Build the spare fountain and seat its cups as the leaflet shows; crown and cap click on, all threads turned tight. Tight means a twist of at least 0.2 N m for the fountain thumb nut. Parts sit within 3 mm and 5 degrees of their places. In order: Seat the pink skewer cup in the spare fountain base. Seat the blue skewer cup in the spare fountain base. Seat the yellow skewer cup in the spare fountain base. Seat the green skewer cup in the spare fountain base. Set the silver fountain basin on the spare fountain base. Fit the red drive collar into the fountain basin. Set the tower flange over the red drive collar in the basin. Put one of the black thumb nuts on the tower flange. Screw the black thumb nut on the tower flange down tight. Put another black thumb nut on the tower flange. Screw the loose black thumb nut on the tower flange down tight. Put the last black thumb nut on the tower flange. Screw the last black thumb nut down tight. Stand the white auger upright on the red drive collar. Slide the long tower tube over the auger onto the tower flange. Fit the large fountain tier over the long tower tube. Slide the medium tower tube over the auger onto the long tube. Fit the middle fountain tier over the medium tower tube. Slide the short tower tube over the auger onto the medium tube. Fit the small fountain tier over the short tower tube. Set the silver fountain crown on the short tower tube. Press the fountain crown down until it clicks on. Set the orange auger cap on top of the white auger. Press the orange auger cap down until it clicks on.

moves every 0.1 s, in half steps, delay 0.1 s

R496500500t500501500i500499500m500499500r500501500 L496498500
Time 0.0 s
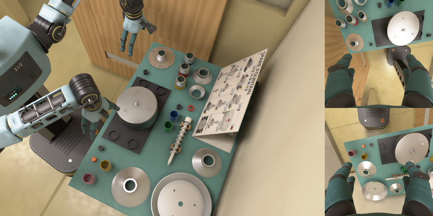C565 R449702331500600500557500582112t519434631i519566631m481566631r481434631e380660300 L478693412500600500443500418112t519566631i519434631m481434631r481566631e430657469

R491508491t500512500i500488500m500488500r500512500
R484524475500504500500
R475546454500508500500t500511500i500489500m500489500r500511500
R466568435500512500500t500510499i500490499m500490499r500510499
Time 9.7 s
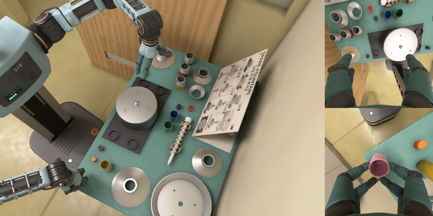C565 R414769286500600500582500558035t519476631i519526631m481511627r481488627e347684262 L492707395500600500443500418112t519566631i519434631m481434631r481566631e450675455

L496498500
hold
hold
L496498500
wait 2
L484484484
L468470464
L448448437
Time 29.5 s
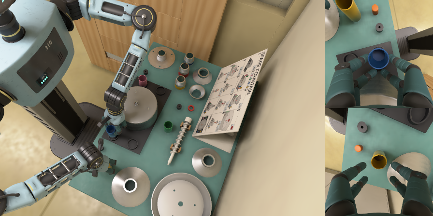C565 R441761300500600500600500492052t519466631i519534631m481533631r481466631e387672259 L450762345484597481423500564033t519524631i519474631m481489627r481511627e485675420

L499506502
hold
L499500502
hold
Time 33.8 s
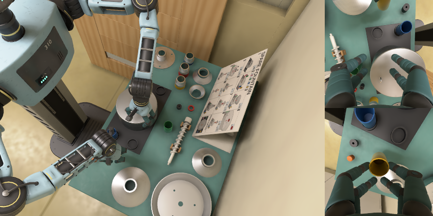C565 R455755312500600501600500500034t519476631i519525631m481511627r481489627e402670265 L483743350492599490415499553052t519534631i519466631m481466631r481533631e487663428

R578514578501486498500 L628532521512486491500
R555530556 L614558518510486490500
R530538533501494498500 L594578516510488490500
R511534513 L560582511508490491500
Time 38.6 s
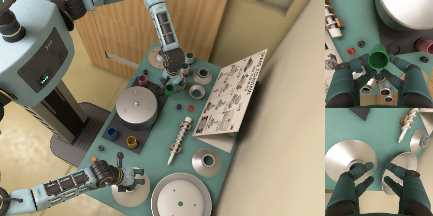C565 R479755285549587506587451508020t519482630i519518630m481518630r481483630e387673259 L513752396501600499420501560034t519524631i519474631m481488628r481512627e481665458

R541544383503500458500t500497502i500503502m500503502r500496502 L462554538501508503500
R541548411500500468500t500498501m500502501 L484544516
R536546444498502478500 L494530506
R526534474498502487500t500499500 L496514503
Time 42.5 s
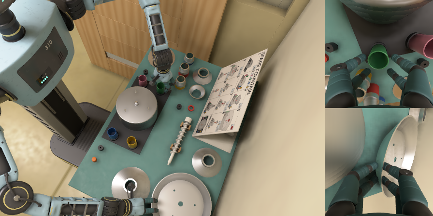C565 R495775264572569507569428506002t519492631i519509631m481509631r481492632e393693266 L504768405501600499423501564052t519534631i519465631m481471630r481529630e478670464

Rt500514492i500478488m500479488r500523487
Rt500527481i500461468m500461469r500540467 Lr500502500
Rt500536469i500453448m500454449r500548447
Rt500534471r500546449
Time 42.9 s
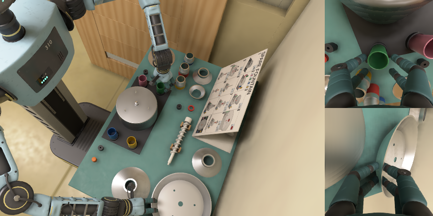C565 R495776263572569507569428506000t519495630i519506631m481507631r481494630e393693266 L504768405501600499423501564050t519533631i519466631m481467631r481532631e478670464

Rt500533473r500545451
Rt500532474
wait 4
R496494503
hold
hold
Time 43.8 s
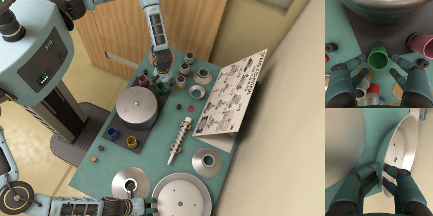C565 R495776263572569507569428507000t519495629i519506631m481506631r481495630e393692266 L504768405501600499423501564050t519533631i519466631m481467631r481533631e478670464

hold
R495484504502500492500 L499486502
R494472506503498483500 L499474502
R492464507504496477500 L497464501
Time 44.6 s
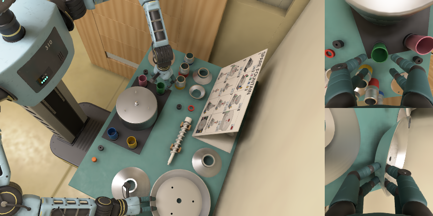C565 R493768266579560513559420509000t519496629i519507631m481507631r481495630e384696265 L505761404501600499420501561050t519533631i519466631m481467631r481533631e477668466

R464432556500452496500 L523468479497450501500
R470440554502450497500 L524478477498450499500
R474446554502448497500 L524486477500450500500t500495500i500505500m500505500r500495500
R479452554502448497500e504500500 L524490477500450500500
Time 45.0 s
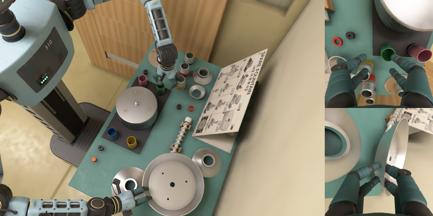C565 R487758274573560532555420524000t519496629i519507631m481507631r481495630e376695263 L509756401501600499407501537050t519533631i519466631m481467631r481533631e478667464

R481456558502448497500t499530477i500454447m500454448r500545454e515500502 L524492477500450500500i500505500m500504500
R485458560502448497500e526500503 L524492477500450500500t500491498i500514497m500514497r500486497
R487460564504448497500e531502506 L524494477498450499500t500499500i500501500m500501500r500499500
R491460566504448497500e539502508 L524496477498450499500i500499500
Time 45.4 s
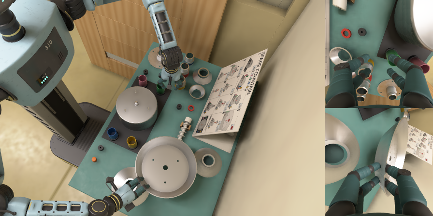C565 R484751284561560552545420539000t518496629i519507631m481507631r481495630e377694263 L513754397501600500400501509033t519525630i519475630m481476630r481524630e481667460

R491462569504448497500e545502509 L524496477500450500500t500504501
R495462570504448497500 L525496475500450500500e514496462
R497464574504448497500 L527498476500450500500
R498464577503448499500i500454446m500454447 L525498475498450499500
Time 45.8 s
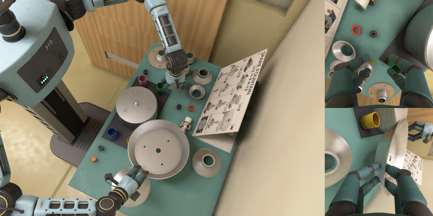C565 R483746295544559568532419549000t518496629i519507631m481507631r481495630e383694264 L518754393500600500402500480039t519528631i519472631m481473631r481527631e483667454

R500464582503448499500 L525500475498450499500
R500464585503448499500 L524500477500450500500
R503466589503448499500 L526502478500450500500
R504468592503450499500e580492541 L524504477500448500500
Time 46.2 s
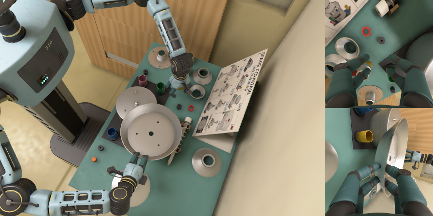C565 R483740308522559578517419557000t518496629i519507631m481507631r481495630e393694267 L523754389500600500412500453040t519528631i519472631m481473631r481528631e484667449

R504470594503450499500 L524506477501448498500
R502470598503450499500t500530478i500454445m500454446 L524506477499450497500
R501474604503450499500 L522510478498450499500
R495482614504454497500 L522512478498450499500
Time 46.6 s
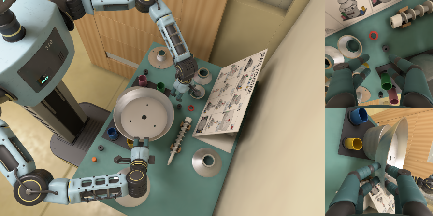C565 R483736324499559581500419559000t519496629i519507631m481507631r481495630e406693274 L527756385500600500429500429040t519528631i519472631m481472631r481528631e486669443

R490492620505458498500 L521516480500450500500
R487512596505470498500 L521518480500450500500
R488526562504480500500 L518520480500450500500
R493528528 L517522482501450498500
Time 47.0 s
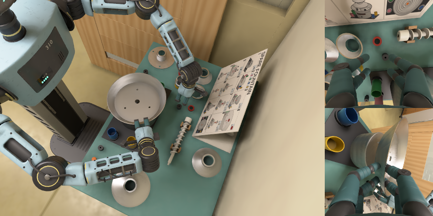C565 R482736341481558579487419557000t519496629i519507631m481507631r481495630e416693284 L531759381500600500452500412040t519528631i519472631m481472631r481528631e486671436

R495520513 L513526485501450498500
R495510504503498499500t500529479i500454444m500454445r500545455e510498510 L510528487501450498500
L507532488500450500500
L507540492501450498500
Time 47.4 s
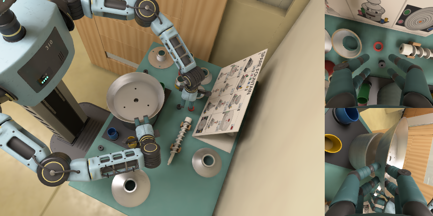C565 R482740344479558578485419556000t519496629i519507631m481507631r481495630e418695287 L534763379500600500479500402040t519528631i519472631m481472631r481528631e486675430

L506546494501452498500
R498496499503500502500 L503546495499462497500
L499542497498474499500
L497530501500486500500
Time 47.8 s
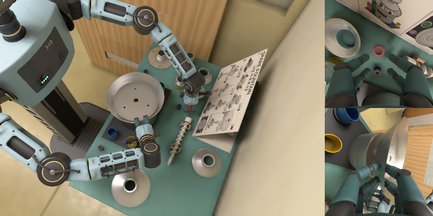C565 R482740344479558578485419556000t519496629i519507631m481507631r481495630e418694287 L535771377500600500504500400040t519528631i519472631m481472631r481528631e485680425

L497518501
R496496500 L497508501501496498500
hold
hold
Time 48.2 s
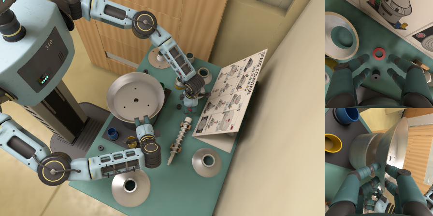C565 R482740344479558578485419556000t519496629i519507631m481507631r481495630e419694288 L535774377500600500509500400040t519528631i519472631m481472631r481528631e484684422

hold
Rt500529480i500454443m500454444r500544456
hold
R496498500 L495496502
R495498497
hold
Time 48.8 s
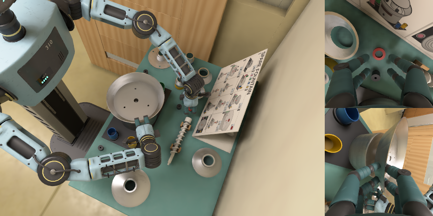C565 R482740344479558578485419556000t519496629i519507631m481507631r481495630e419694288 L535774377500600501509501400040t519528631i519472631m481472631r481528631e484683422

L496496500
hold
hold
R496502500509500500500
R494510499513500501500
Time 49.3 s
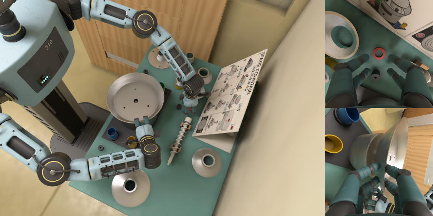C565 R482740344479558579485419556000t519496629i519507631m481507631r481495630e418694287 L535774377500600501509501400040t519528631i519472631m481472631r481528631e484683423

R494514499t499528481i500454442m500454443r500544457
R497514498
R497508498
R496504500
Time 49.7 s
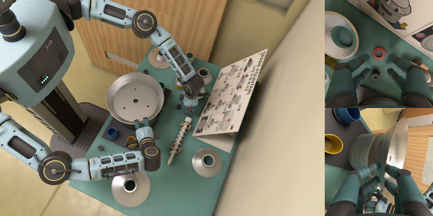C565 R481742343478554581485416552000t518495629i519507631m481507631r481495630e418696289 L535774377500600501509501400040t519528631i519472631m481472631r481528631e484683423

hold
hold
hold
R497506501 L496510503
R497514501 L496522503
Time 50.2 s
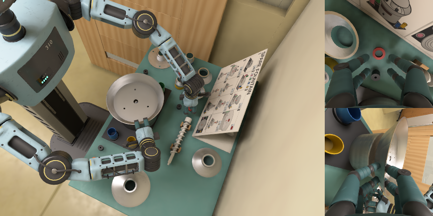C565 R481743343479555581485416552000t518495629i519507631m481507631r481495630e418696289 L535774377500600501509501400040t519528631i519472631m481472631r481528631e484683423

R497524501 L495528502
R496528500t500528481i500454441m500454442r500544458 L496524500
R496526500 L497514501498500499500
R496520500
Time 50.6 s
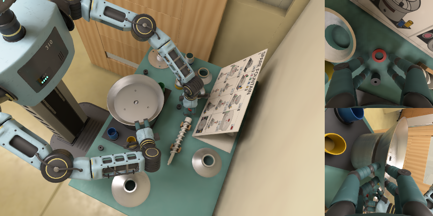C565 R481747344478554581485416552000t518495629i519507631m481507631r481495630e419697291 L535778377500600501509501400040t519528631i519472631m481472631r481528631e483686421

R496512500
hold
hold
Lm500499501
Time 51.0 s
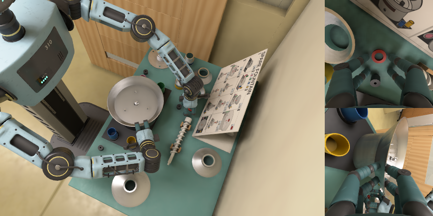C565 R481750344479554581485416552000t519495629i519507631m481507631r481495630e419698292 L535778377500600500510500400039t519528631i519472631m481473631r481528631e482687420

Li500500501
Lr500501501
Rt500527482i500454440m500455441r500544459 Lm500498501
hold
R497500501500500500500t500515492i500467475m500468475r500527483 Lt500495500i500505500m500505500r500495500
Rt499500500i500501500m500500501r500501500
Rt500498500i500502500m500502500r500498500 Lt500495500i500506500r500495500
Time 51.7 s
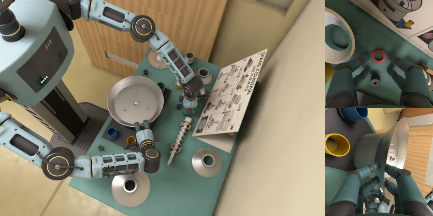C565 R481750344479554581485416552000t519495629i519507631m481507631r481495630e419698292 L535778377500600500510500400039t519527631i519472631m481473631r481528631e482687420

Rt500496500i500503500m500503500r500496500 Lt500495500i500506500m500506500r500494500
Rt500490501i500508499m500507499r500490500 Lt500495500i500506500
Rt500488501i500508498m500508498r500489500 Lt500495500i500506500m500505500r500494500
Rt500492501i500507499m500507499r500491501 Lt500501500i500501500m500505500r500494500
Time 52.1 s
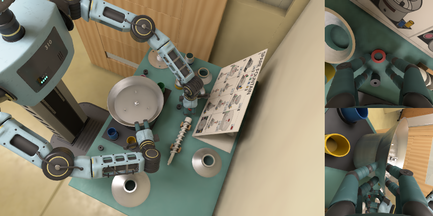C565 R481750344479554581485416552005t519491629i519512632m481512632r481491630e419698292 L535778377500600500510500400029t519521631i519476632m481478631r481523631e482687420

Rt500497501i500502500m500503500r500496501 Lm500505500r500494500
Lm500505500r500494500
Lm500505500r500494500
Rm500499500 Lm500505500r500495500
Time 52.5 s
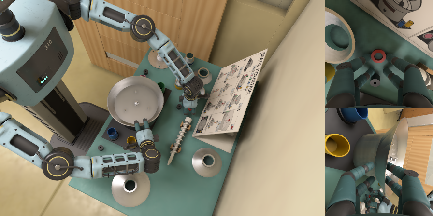C565 R481750343479554581485416552019t519483631i519518631m481518631r481483631e419698292 L535778377500600500510500400031t519522631i519475632m481484631r481517631e482687420

Lm500505500r500495500
Lm500505500r500495500
Lm500505500r500495500
Lm500505500r500495500
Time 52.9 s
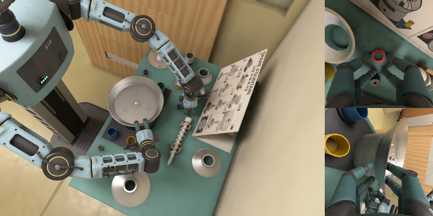C565 R481750344479554581485416552018t519483631i519517631m481517631r481483631e419698292 L535778377500600500510500400031t519523631i519476632m481489631r481512631e482687420

Lm500505500r500495500
Lt500498499i500503499m500501499r500498499
Lt500495499i500508498m500505498r500495498
Lm500505497
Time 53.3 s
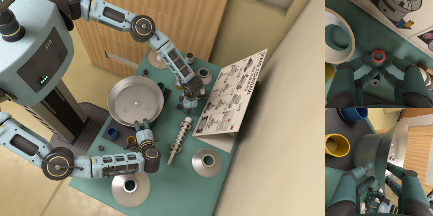C565 R481750344479554581485416552018t519483631i519517631m481517631r481483631e419698292 L535778377500600500510500400030t519522631i519476631m481493631r481507631e482687420

Lm500505498r500495498
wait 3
R500500500
hold
hold
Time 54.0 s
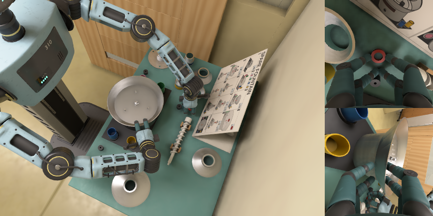C565 R481750343479554581485416552018t519483631i519517631m481517631r481483631e419698293 L535778377500600500510500400028t519521631i519477631m481494630r481507631e482687420

R500500500
hold
hold
hold
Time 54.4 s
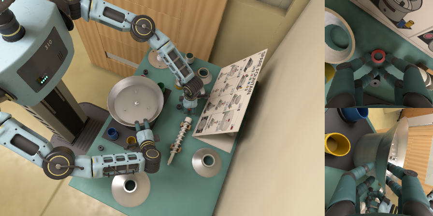C565 R481750343479554581485416552018t519483631i519517631m481517631r481483631e420698293 L535778377500600500510500400028t519521631i519477631m481494630r481507631e482687420

R500482491 L496494500
R503462479 L496484500
R500438459499502502500 L496468500500502500500
R489428441498504503500 L495448502500504500500i500506499m500503499r500497499
R465438428497508510500e466474435 L492418502500508500500
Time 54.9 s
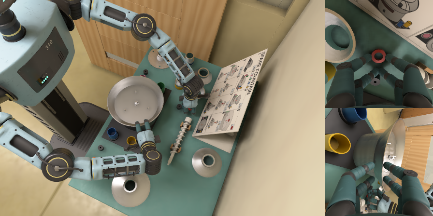C565 R482745340479554581485416552018t519483631i519517631m481517631r481483631e419697291 L535777377500600500509500400028t519521631i519477631m481494630r481507631e483685422

R440460418495512518500e448482425 L486390501500512500500
R421484416496514523500e430490424 L478370499500518500500
R411498418495516525500 L466364499500520500500
R409506421495516525500 L450368499501524503500
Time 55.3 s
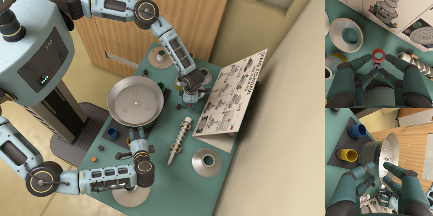C565 R475738328480555581495417555018t519483631i519517631m481517631r481483631e411693278 L534761377501600500503500400028t519521631i519477631m481493631r481507631e486675430

R411510425495514525500 L435376498501524503500e499426547
R426510440496510519500 L414392498501524503500e493432549
R445508455498506512500 L396410494501524503500t500496499m500504498r500496498
R466506474 L379434494501524503500
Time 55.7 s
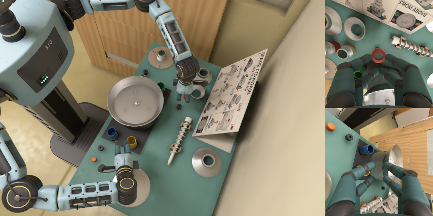C565 R461739316479555581511419557018t519483631i519517631m481517631r481483631e397693269 L524741377501600500490500400028t519521631i519477631m481493631r481507631e486662440

R484502488 L369456493501524503500
R493500496499500502500 L362476493501524503500
L359490494501524503500
L357502493501526503500e497488505
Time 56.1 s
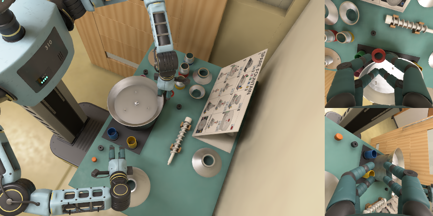C565 R457740312479554581514419558018t519483631i519517631m481517631r481483631e394693267 L504732375501600500477500403028t519521631i519477631m481494630r481507630e484656447

L357512493499524502500
L363528492499522502500
L373542493501520503500
L406552495501514503500
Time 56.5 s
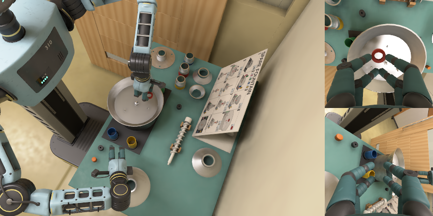C565 R457740312479555581514420558018t519483631i519517631m481517631r481483631e394693267 L482734374501600500464500407028t519521631i519477631m481494630r481507630e484654447

L444552498
L474540501499504502500
L487526502
L495512502
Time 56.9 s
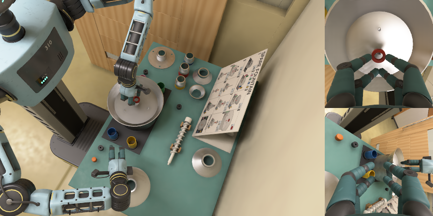C565 R457740312479555581514420558018t519483631i519517631m481517631r481483631e394693267 L470742373500600500458500409028t519521631i519477631m481494630r481507630e485658442

hold
hold
hold
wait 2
L501500503
